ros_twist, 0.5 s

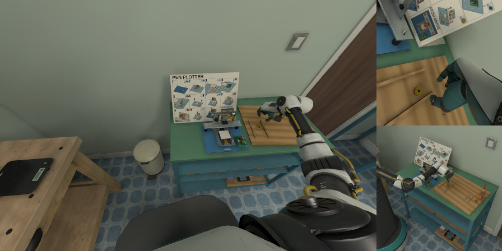R 492 -610 87, 10 -23 -97, 93 36 1, 20, tips 15 22 124, 15 71 125, 6 43 74, -10 41 66, -21 39 59. Base. Head -15 48. Camera 82 -27 655, 62 -17 -76, -26 -97 0

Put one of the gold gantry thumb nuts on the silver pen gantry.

twist: {linear: {x: -0.002, y: 0.001, z: -0.021}, angular: {x: 0.00, y: 0.01, z: -0.02}}
gripper: {position: 0.021}
thumb: {thumb_x: 0.000, thumb_y: 0.000, thumb_z: 0.000}
index: {index_x: 0.000, index_y: 0.000, index_z: 0.000}
middle: {middle_x: 0.000, middle_y: 0.000, middle_z: 0.000}
ring: {ring_x: 0.000, ring_y: 0.000, ring_z: 0.000}
little: {little_x: 0.000, little_y: 0.000, little_z: 0.000}
cmd_vel: {linear: {x: 0.000, y: 0.000}, angular: {z: 0.000}}
head: {pan: 0.00, tilt: 0.00}
